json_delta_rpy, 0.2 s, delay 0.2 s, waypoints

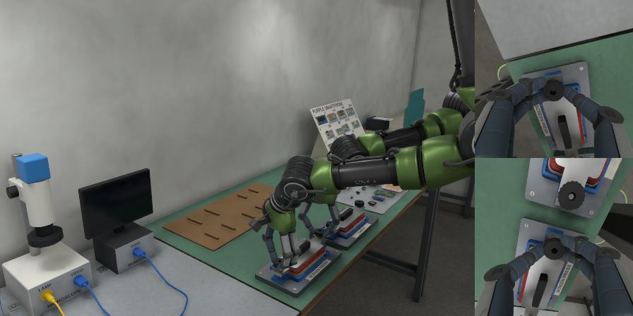R 337 51 65, -4 -2 -100, -92 -39 5, 20, tips 0 -20 145, 12 17 146, -12 17 146. L 334 246 67, -5 1 -100, 95 -30 -5, 21, tips 0 20 145, 12 -18 147, -12 -17 146. Base. Camera -114 898 569, 63 -71 -30, -75 -66 -1

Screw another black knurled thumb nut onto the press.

{"right": {"position": {"x": 0.2, "y": -0.2, "z": -1.4}, "rotation": {"roll": -0.1, "pitch": -0.3, "yaw": -53.6}, "grip": 0.04, "thumb": {"thumb_x": 0.0, "thumb_y": 9.0, "thumb_z": -3.4}, "index": {"index_x": 0.0, "index_y": -8.1, "index_z": -2.8}, "middle": {"middle_x": 0.0, "middle_y": -8.1, "middle_z": -2.9}}, "left": {"position": {"x": -1.2, "y": -1.3, "z": -1.0}, "rotation": {"roll": 0.2, "pitch": 0.5, "yaw": -54.2}, "grip": 0.05, "thumb": {"thumb_x": 0.0, "thumb_y": -11.4, "thumb_z": -4.0}, "index": {"index_x": 0.0, "index_y": 9.3, "index_z": -3.2}, "middle": {"middle_x": 0.0, "middle_y": 4.5, "middle_z": -1.5}}, "base": {"forward": -0.2, "left": 0.8, "turn_left": 0.0}}
